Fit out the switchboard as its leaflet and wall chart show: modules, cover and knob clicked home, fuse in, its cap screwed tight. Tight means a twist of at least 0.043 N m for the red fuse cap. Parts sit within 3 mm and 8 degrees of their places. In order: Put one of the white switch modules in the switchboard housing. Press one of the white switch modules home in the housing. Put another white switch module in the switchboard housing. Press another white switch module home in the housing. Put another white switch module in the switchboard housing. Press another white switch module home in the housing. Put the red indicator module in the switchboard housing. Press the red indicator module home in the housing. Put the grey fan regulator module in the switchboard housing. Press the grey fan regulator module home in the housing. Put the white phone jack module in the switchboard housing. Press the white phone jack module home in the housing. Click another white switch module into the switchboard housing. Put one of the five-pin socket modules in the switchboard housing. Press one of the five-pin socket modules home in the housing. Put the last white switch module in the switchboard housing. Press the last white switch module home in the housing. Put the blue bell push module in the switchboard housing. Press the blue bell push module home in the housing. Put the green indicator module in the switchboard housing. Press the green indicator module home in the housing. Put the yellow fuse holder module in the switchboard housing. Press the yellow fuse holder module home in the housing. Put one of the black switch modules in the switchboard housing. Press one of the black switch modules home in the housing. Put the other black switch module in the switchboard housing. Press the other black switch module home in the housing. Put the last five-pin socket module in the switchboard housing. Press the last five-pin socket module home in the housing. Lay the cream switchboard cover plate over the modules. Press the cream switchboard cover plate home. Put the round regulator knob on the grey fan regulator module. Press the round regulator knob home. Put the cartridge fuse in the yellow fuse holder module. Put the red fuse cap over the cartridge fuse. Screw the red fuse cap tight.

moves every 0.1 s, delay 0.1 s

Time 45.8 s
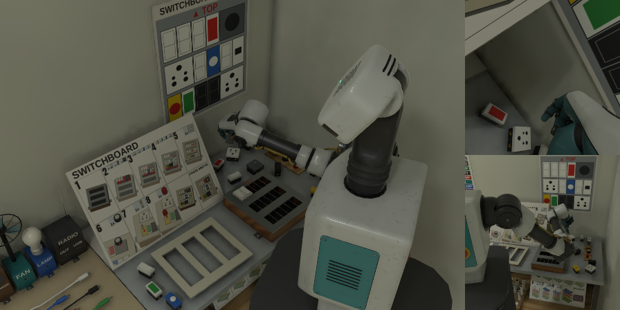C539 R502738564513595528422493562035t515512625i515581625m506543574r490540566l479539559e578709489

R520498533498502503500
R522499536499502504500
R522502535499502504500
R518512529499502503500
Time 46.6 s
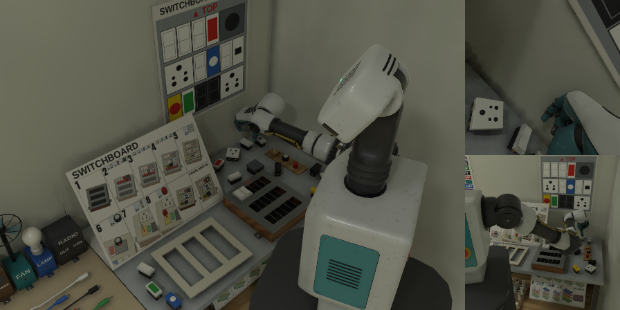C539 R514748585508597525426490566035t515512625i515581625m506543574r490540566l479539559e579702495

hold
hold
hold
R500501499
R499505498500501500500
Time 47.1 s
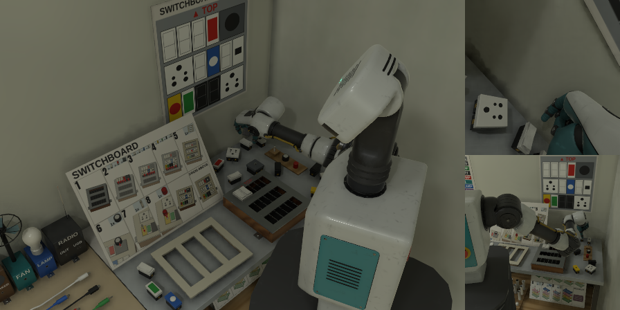C539 R514750585509596525426489566035t515512625i515581625m506543574r490540566l479539559e578702495

R499509498
R500511498
R501510499
R501507499t500506500i500495500
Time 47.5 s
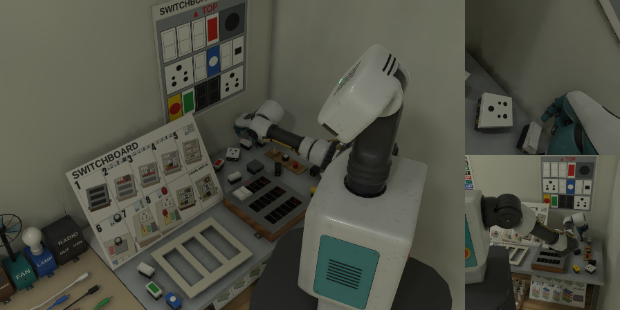C539 R514753585509597525426490567035t515512625i515581625m506543574r490540566l479539559e576704494

R500504499t500510500
R500502498t500505500i500495500
Rt500504500i500496500
Rt501507498i501492499
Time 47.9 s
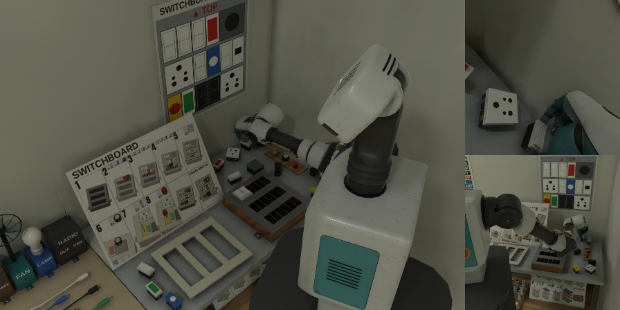C539 R514756585509596525426489567027t515518625i515577625m506543574r490540566l479539559e575705493

Rt502525493i503475494m500500497r500501498l500501498
Rt504541484i506460485r500500497l501500497
Rt505544481i507457481m500500497l501500497
Rt505544481i507456480m500500497r500500497l501500498
Rt504541483i507458483m500500497r500500497l500500498
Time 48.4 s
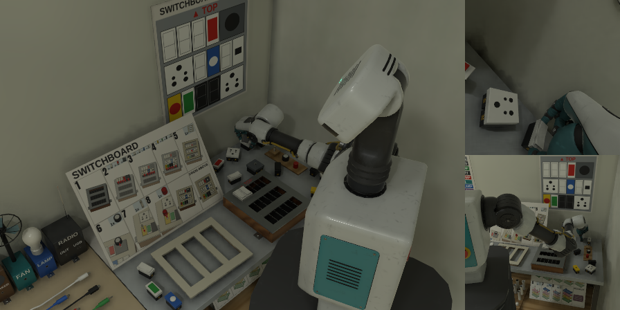C539 R514756585509596525426490567022t515522624i514575625m506544571r491540563l479539557e575705493

R500492499t503535488i506463487m500500497l500500498
R500482499t502530490i503467489m500500497r499500497l500500498
R500468495t503526492i503471492m500500497l500501498
R501457489t502522495i504477495m500500497r500501497l500501498
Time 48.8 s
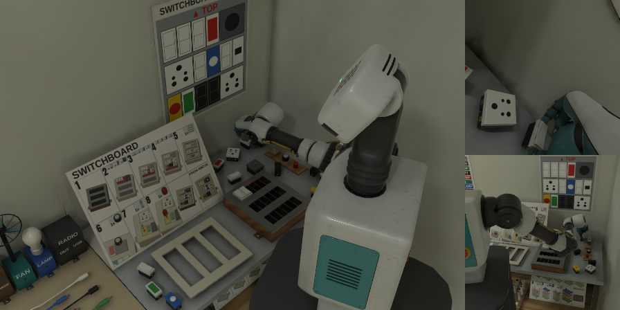C539 R514752585509596525426489567023t515521624i514575625m506544567r490540559l479539554e578703494

R502457478t501518496i503481496m500500497r500501498l500501498
R502466466500501500500t501517497i503482497m500501498
R502480455499502500500i502483497r500501499l500501499
R502491446499502500500t501522494i503479495m500501499
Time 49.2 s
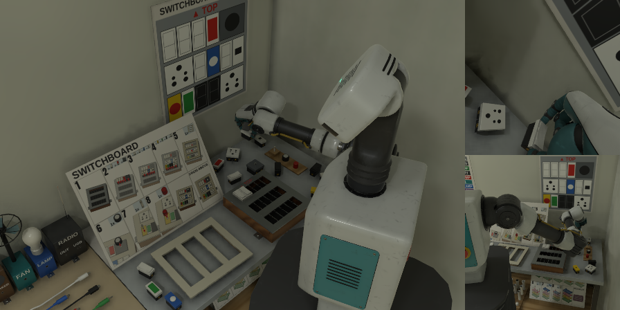C539 R514738575509596525427489567024t515520625i515575625m506544563r490541557l479541552e593695497

R502497440499502500500t502524493i503477494r500502499
R502499435499502500500l500501500
R502499434499502500500t502527493i503473493
R502500434499502500500t502529491i503471491
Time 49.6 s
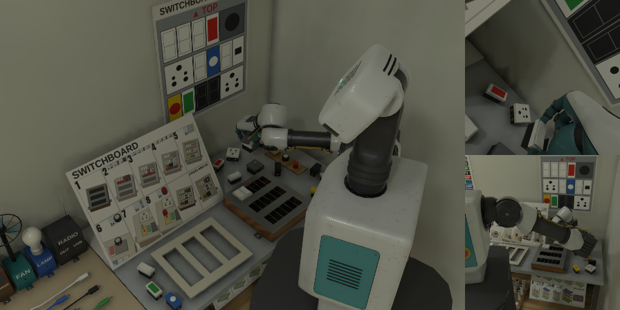C539 R515737555509596525429489569024t515521624i516575625m506545563r490543556l478541551e603690496

R502500437499503500500i503470491
R502499442t502528492i503472492
R501500449500502500500t502527492i503473492
R500502457t502526493i503474493
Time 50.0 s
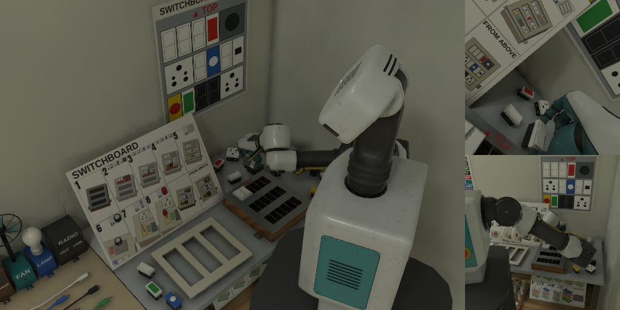C539 R516737530510597524431489571024t515521624i515574625m506545563r490543556l478542551e608698487

R499506469t502524494i503476494
R499509482499501499500t502523494i503477494
R499509492t502522495i503478495
R499505497t502521495i503479495
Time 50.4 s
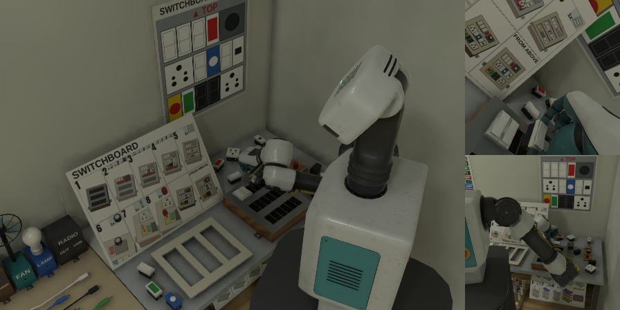C539 R516739518510597524432489572024t515521624i515574625m506545563r490543556l478542551e603715470

hold
hold
Rt502523494i503477494
Rt502525493i503475493
Rt502526493
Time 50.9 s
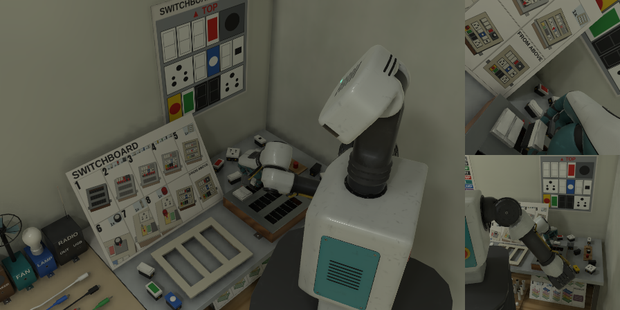C539 R516741517511597524432490573024t515520624i515574625m506545563r490543556l478542551e602717468

Ri503474493
R498499500i504474493
hold
Rt502525493i504475493
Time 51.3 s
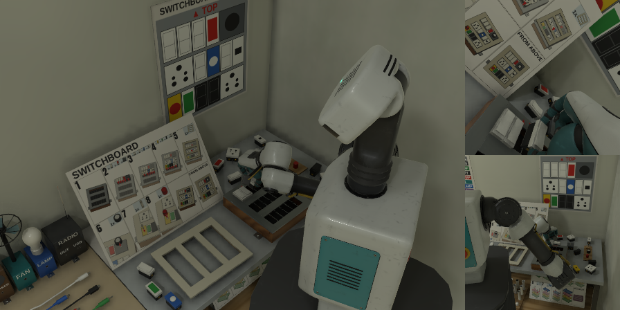C539 R516741517511597524432490573024t515520624i515574625m506545563r490543556l478542551e602717468

hold
R499499499t502526493i503474493
Rt502528492i503473492
R499501499501500500500
R499503499
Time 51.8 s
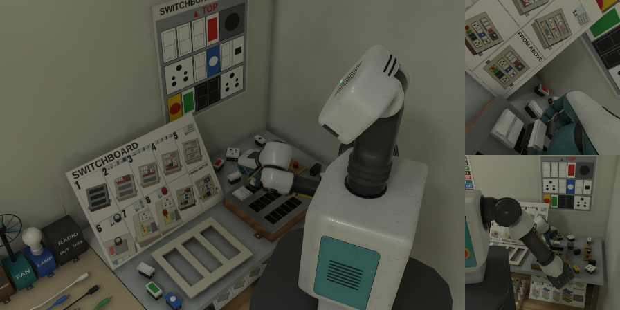C539 R516741517511597524432490573024t515521624i516574625m506545563r490543556l478542551e602717467

R499504499
R499505499
R499505499
R498504498
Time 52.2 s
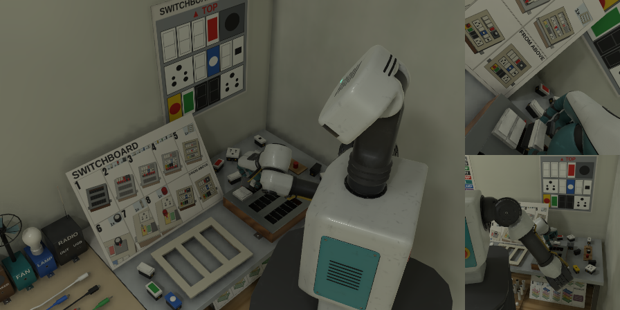C539 R516743517511596524432489573024t514521624i516574625m506545563r490543556l478542551e601719465

R498504498t503527492
R498504498
R499505498
R499505499
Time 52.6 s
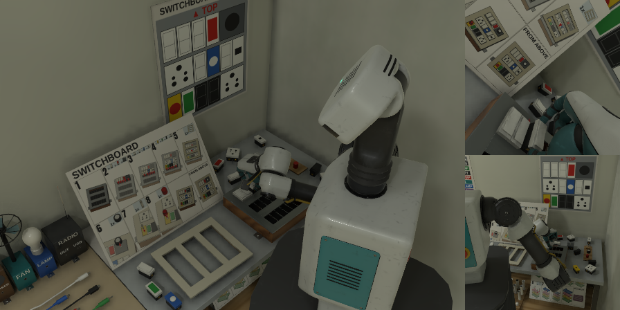C539 R515745517511596524432489573024t515521624i516574625m506545563r490543556l478542551e601720463

R500505499
R499505500t504527493i502474493
R499505500
hold
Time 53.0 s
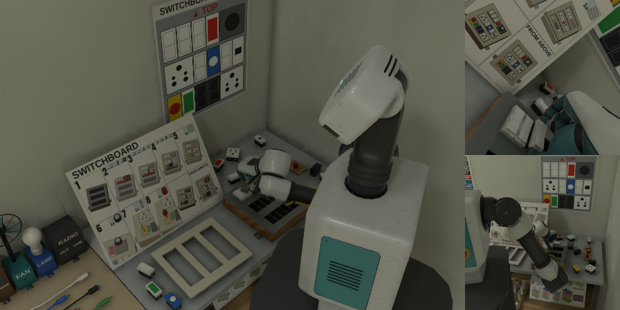C539 R515747517510596525432489573024t515520624i516574625m506545563r490543556l478542551e601721461

Rt503525493i503476493
Rt503524494i503477494
Rt503523494i503478494
R499500499t502516497i502486497
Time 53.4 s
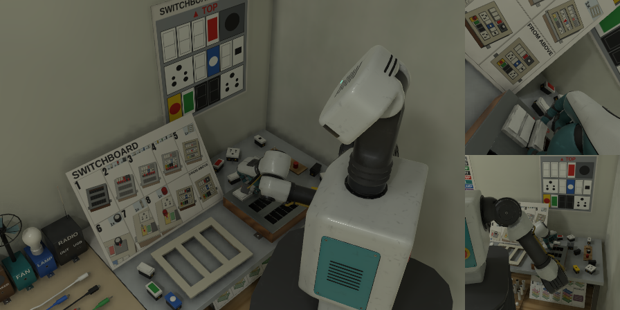C539 R515748517510596524432489573024t516520624i514574625m506545563r490543556l478542551e601721461

Rt500504500i500497500
R499499499t500499500i500501500
R499497499t500497500i500503500
R499494499t500493500i500506500m500500501r500500501l500500501
R499485499t500492499i501507500m500499505r500500503l501498503
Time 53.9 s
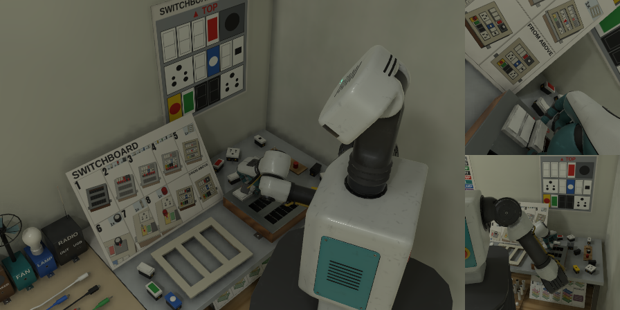C539 R515747517511596524432489573029t515517625i514577625m506545563r490543556l478542551e601721462

R502480496499500499500t500496500i501504500m500499506r500499504l501497504
R512486486495500495500m500500506r500498507l500499504
R518498479492500492500i500499500m500500506l500500503
R514509484t500501500m500500505r499500503l500500503
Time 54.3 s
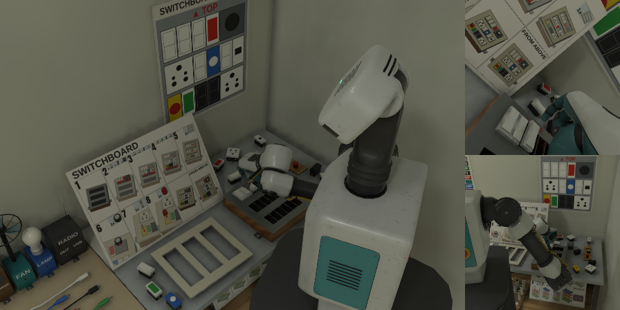C539 R517742515513597522432493573037t515511624i515582625m506544569r490541561l479540555e602718465

R506514492r500500502
R501514497m500500502l500500502
R501514498
R501512500i502495501r500499501
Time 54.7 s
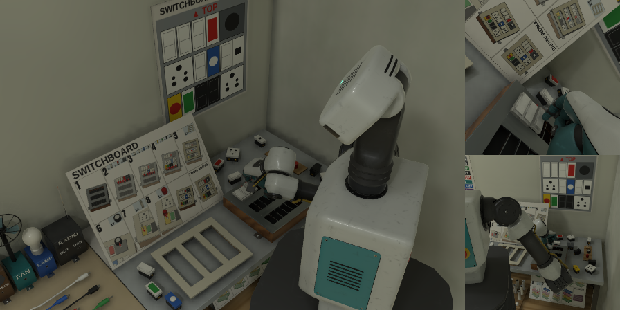C539 R521745510516597518431498573037t515512624i513585625m506544574r490541565l478540558e604718462

Rl501499501
R501507500i503495501
hold
Ri503495501
R501502500
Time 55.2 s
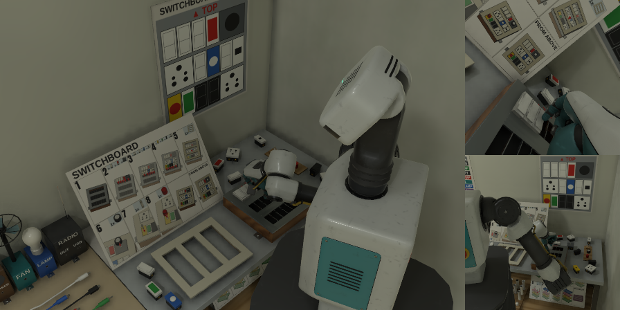C539 R521746511515597519431497573036t515512624i514583625m506544574r490540566l479539560e605719461

R500496501497500496500i503494501
R498492506497495492500
R496489513497488487500i501494500
R493490522495480482500i499500499
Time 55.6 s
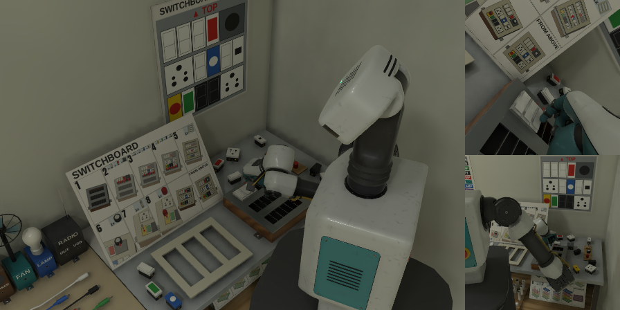C539 R521744513523596518426506568033t515512624i517577626m506544574r490540566l479539560e603716469

R492494528493474478500i498503499
R490498534491468478500
R488499538489463480500i499503500
R486498539487459485500
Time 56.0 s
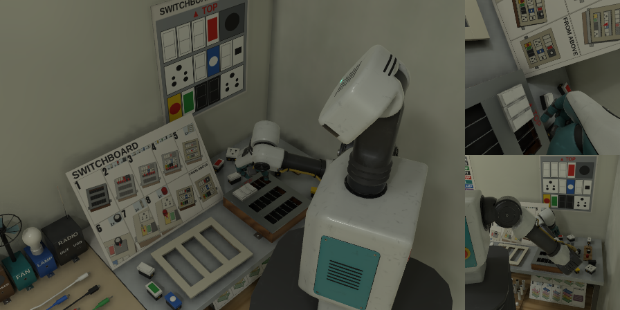C539 R519743524541589520413532537034t515512624i515580625m506544574r490540566l479539560e596710482

R484498537486457490500
R481497535487456497500
R478497532487457505500
R476497529489458511500
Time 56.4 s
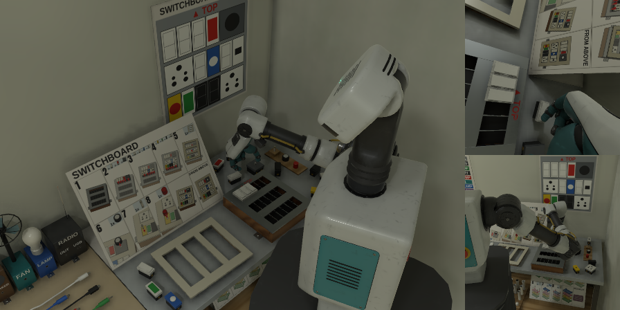C539 R513743540537589527413544477035t515512624i515581625m506544574r490540566l479539560e582704492

R473497526491459518500
R471498522494462523500
R470498519497467526500
R472500515499472527500
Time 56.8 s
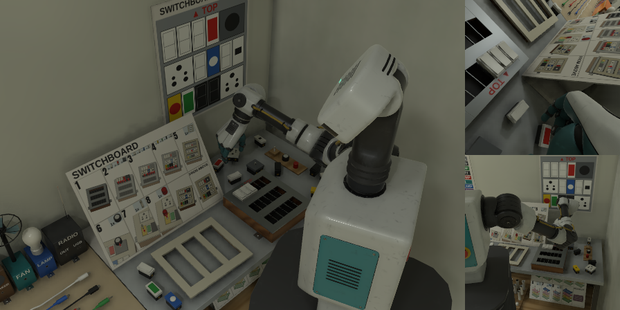C539 R500743551499596527431518430035t515512624i515581625m506544574r490540566l479539560e570698498

R476505511501478525500
R482512508502485520500
R490516503502492512500
R496515499502496505500
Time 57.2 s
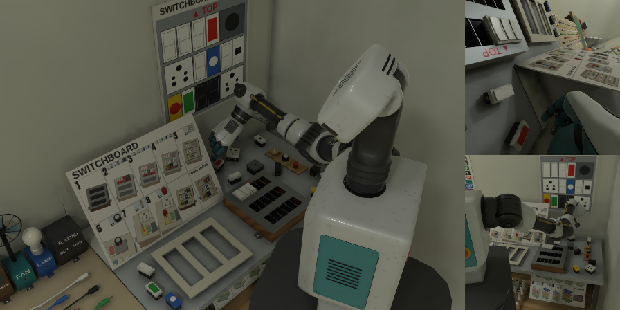C539 R490746555463590522450500414035t515512624i515581625m506544574r490540566l479539560e560694500

R500508499
hold
R501498498
hold
hold
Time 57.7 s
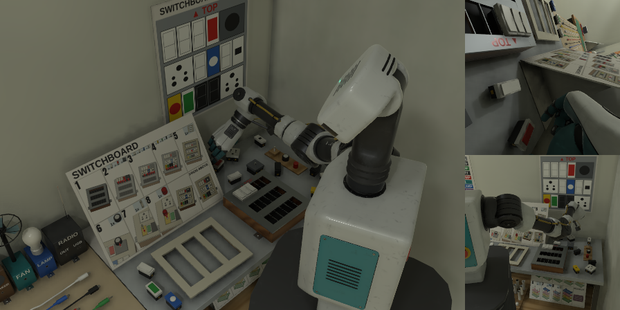C539 R489750555460589522452500412035t515512624i515581625m506544574r490540566l479539560e557694500

R501500498
R501503497
R500507496
R501510497
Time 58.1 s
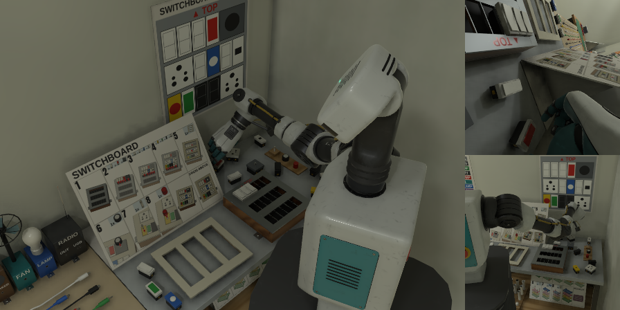C539 R489752555460589522452500412035t515512624i515581625m506544574r490540566l479539560e556695499

R501510498
R501507499t500503500i500498500
R500504498t500505500i500490500
R501502498t500505500i500495500
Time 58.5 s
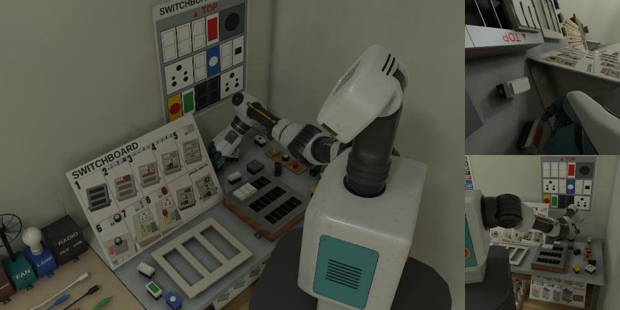C539 R489755555460589522452500412033t515514624i515580625m506544574r490540566l479539560e554695499

Rt500504500i500495500
R501498498t500504500i500499500
Rt500502500i500497500
Rt501520496i502479495m500500498r500501498l500500498
Rt503537488i505463486m500500497r500500497l500500497
Rt505544483i507458481m500500497r500500497
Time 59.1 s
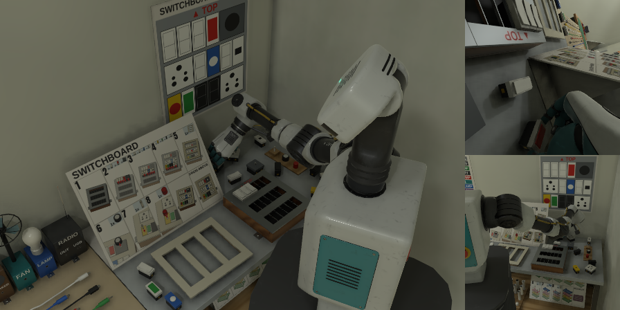C539 R489756555460589522452501412025t515518624i515574625m506544574r490540566l479539559e554695499

Rt504540485i504461483m500500497r500500497l501501497
R502496498t506541485i501460483m500500497r500500497
R501485498t507538486i504463485m500500497r500500497l501501498
R502473498500501499500t506532490i504468489m500500497r500500497l500500498
